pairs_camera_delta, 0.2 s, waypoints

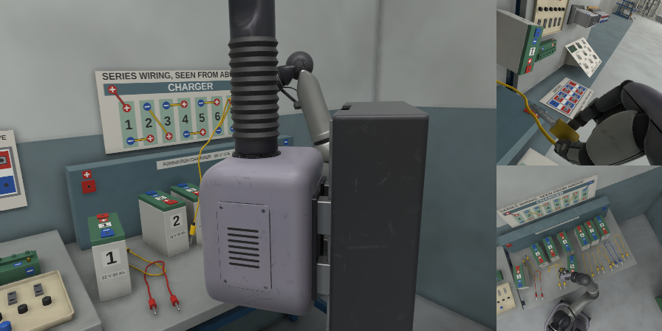R -33 -150 939, -55 40 73, -72 20 -66, 5, tips 13 26 104, 14 49 105, 6 37 53, -8 37 46. Base. Camera 503, -4 -97 -22

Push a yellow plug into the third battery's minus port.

position x=+2 y=-9 z=-15 rotation rx=-0.1 ry=-2.3 rz=-0.5 grip=-5 thumb thumb_x=+1 thumb_y=+9 thumb_z=-3 index index_x=+1 index_y=-10 index_z=-3 middle middle_x=+0 middle_y=+0 middle_z=+0 ring ring_x=+0 ring_y=+0 ring_z=+0 | base forward=+0 left=+0 turn_left=+0.0
